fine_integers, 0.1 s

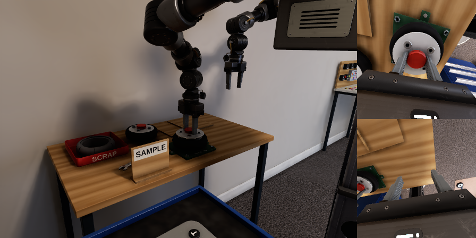R 440 -300 1066, 0 0 -100, -26 -96 0, 70. L 465 37 924, 0 0 -100, -97 25 0, 44. Base. Camera -46 770 1255, 59 -75 -30, -79 -62 1
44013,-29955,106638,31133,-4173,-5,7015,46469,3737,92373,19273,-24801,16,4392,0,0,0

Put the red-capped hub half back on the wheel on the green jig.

44001,-29945,106647,31136,-4163,-5,7015,46454,3731,92150,19304,-24799,34,3470,1,0,-3
